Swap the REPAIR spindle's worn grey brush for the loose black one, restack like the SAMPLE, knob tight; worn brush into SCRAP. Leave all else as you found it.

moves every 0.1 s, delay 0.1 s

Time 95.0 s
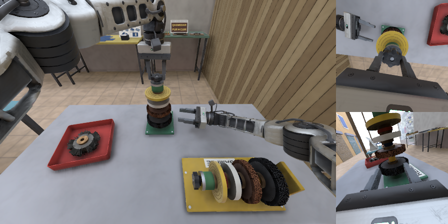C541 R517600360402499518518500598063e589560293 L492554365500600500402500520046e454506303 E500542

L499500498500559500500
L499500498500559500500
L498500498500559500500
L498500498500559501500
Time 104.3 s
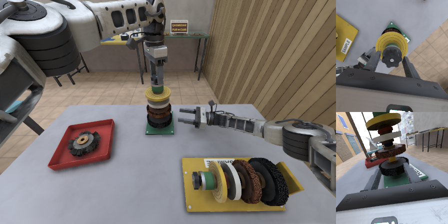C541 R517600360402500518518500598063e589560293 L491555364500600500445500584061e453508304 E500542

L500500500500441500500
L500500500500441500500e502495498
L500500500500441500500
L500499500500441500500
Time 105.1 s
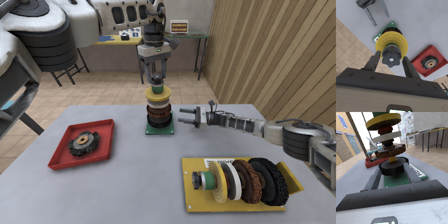C541 R517600360402499518518500598063e589560293 L491555364500600500430500428061e454506303 E500542

L500500500500443500500
L500500500500450500500
L500500500500461500500
L500500500500478500500
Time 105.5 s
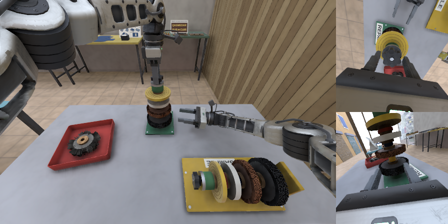C541 R517600360402500518518500598063e589560293 L491555364500600500507500400061e454504302 E500542

hold
hold
hold
L500500500500500500479
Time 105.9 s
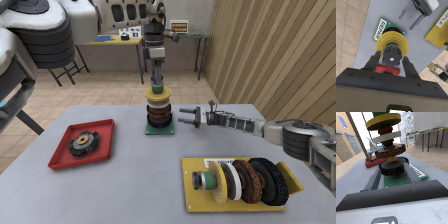C541 R517600360402500518518500598063e589560293 L491555364500600500526500403061e454504302 E500542

L500500500500504500500
L500500500500525500500
L500500499500547500500
L500500499500557500500e500500501
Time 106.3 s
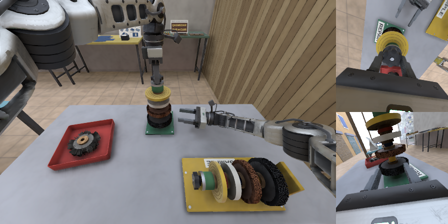C541 R517600360402500518518500598063e589560293 L491555365500600500501500400046e454504302 E500542

L500500499500559501500
L500500499500559500500
L500500498500559500500
L500500498500559501500
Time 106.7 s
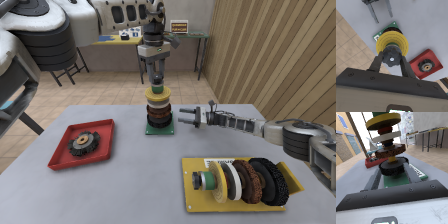C541 R517600360402499518518500598063e589560293 L491554365500600500416500445046e454506303 E500542

L500500498500559500500
L500500498500559500500
L499500498500560501500
L499500498500560500500
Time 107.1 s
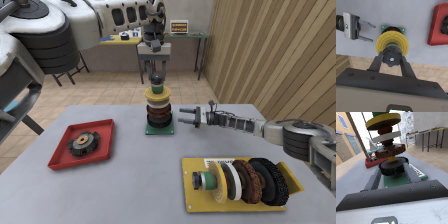C541 R517600360402499518518500598063e589560293 L492555365500600500402500520046e454507303 E500542

L499500498500559500500
L498500498500559501500
L498500498500559500500
L498500498500559500500
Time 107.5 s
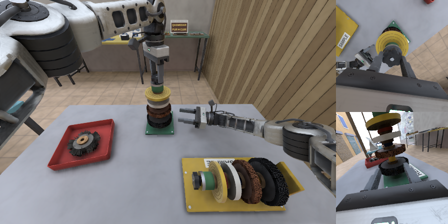C541 R517600360402499518518500598063e589560293 L492555365500600500466500594046e453509304 E500542

L498500499500559500500
L498500499500559500500
L498500499500555500500e498498499
L498500499500534500500
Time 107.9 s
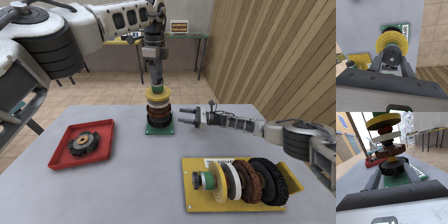C541 R517600360402499518518500598063e589560293 L492555364500600500542500591046e453509304 E500542

hold
hold
L498500500500500500500
hold
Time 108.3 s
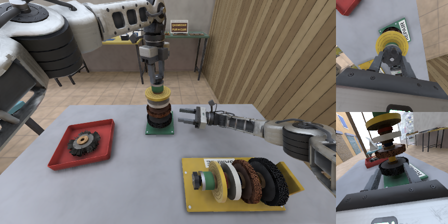C541 R517600360402499518518500598063e589560293 L492555364500600500559500581046e453509304 E500542

hold
L498500500500510500490
L498500500500520500500
L498500500500524500500
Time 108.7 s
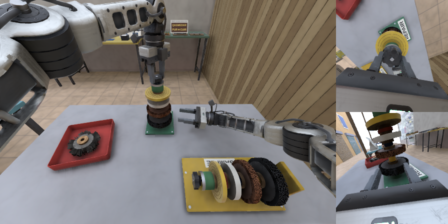C541 R517600360402499518518500598063e589560293 L492555364500600500568500574045e453509304 E500542

L498500500500525500500
L498500500500525500500
L498500500500525500500
L498500500500525500500
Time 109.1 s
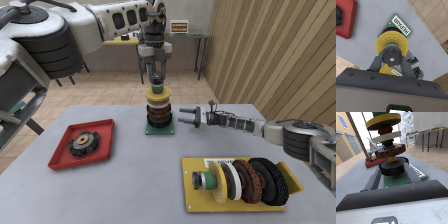C541 R517600360402499518518500598063e589560293 L492555364500600500590500543045e453509304 E500542

L498500500500525500500
L499500500500525500500
L499500500500524500500
L499500500500524500500
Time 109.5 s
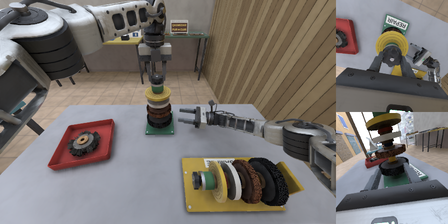C541 R517600360402499518518500598063e589560293 L492555364500600500600500506045e453510304 E500542

L499500500500524500500
L499500500500521500500
L499500500500517500500
L499500500500509500500
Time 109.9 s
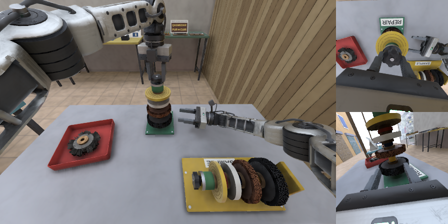C541 R517600360402499518518500598063e589560293 L491555364500600500596500473045e453510304 E500542

hold
L499500500500500500500
hold
L499500500500500500515
L499500500500499500500
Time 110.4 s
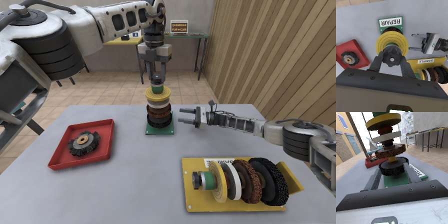C541 R517600360402499518518500598063e589560293 L491555364500600500595500468045e453510304 E500542

L500500500500495500500
L501500500500474500500
L501500500500452500500
L500500500500443500500
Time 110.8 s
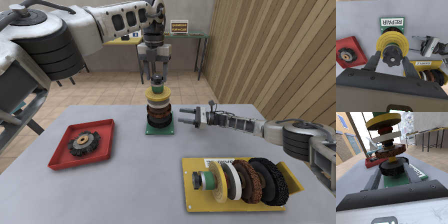C541 R517600360402500518518500598063e589560293 L491555364500600500599500484060e453510304 E500542

L500500500500442500500
L500500500501441500500
L500500500501441500500
L500500500500441500500
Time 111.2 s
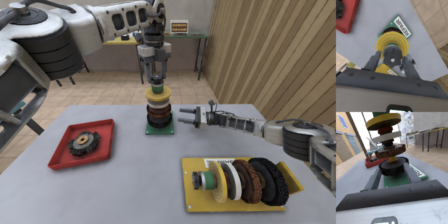C541 R517600360402499518518500598063e589560293 L491555364500600500575500566060e453510304 E500542

L501500500500441500500e503495498
L501500500500441500500
L500499500500441500500
L499500500500441500500
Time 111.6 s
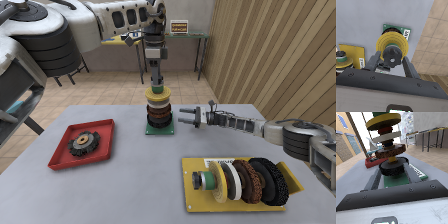C541 R517600360402499518518500598063e589560293 L491555364500600500495500600060e453508304 E500542

L500500500500441500500
L500500500500441500500
L500500500501446500500
L500500500501466500500
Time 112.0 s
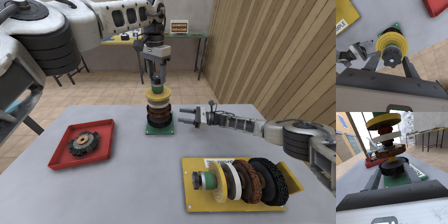C541 R517600360402500518518500598063e589560293 L491555364500600499419500559060e454508304 E500542

L500500500500488500500
hold
hold
L500500500500501500476
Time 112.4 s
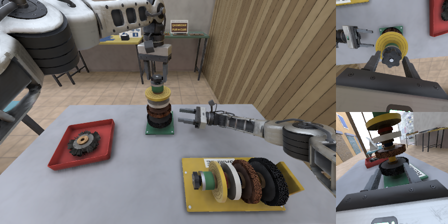C541 R517600360402500518518500598063e589560293 L491555364500600500405500532060e453507303 E500542

L500500500500503500500
L500500500500511500500
L499500500500520500500
L500500500500524500500
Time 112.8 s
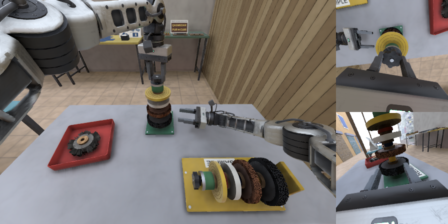C541 R517600360402499518518500598063e589560293 L491555364500600500408500539045e453507304 E500542

L500500500500525500500
L500500500500525500500
L500500500500525500500
L500500500500525500500
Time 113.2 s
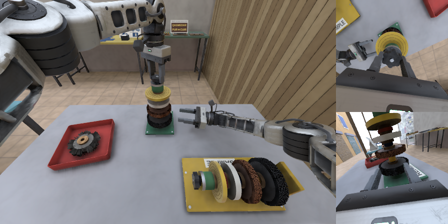C541 R517600360402500518518500598063e589560293 L491555364500600500429500570045e453508304 E500542

L500500500500525500500
L500500500500525500500
L500500500500525500500
L500500500500525500500
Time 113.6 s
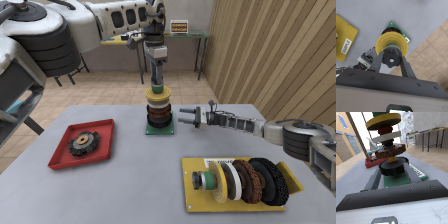C541 R517600360402500518518500598063e589560293 L491555364500600500460500592045e453508304 E500542

L500500499500525500500
L500500499500525500500
L500500499500525500500
L500500499500525500500
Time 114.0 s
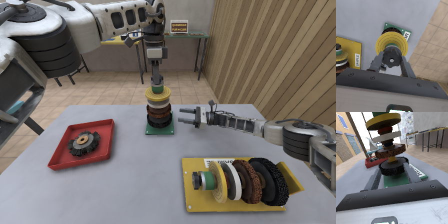C541 R517600360402500518518500598063e589560293 L491555364500600500502500600045e453509304 E500542

L500500499500525500500
L500500499500526500500
L500500499500526500500
L500500499500526500500
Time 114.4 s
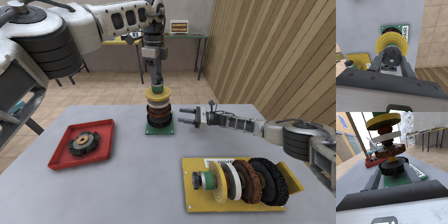C541 R517600360402499518518500598063e589560293 L491555365500600500534500594045e453509304 E500542

L500500498500525500500
L500500500500499500500
hold
hold
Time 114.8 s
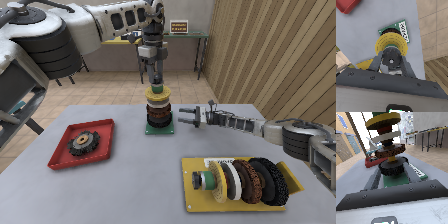C541 R517600360402500518518500598063e589560293 L491555365500600500550500587046e453510304 E500542

hold
hold
L502500498500508500500
L502500498499513500500
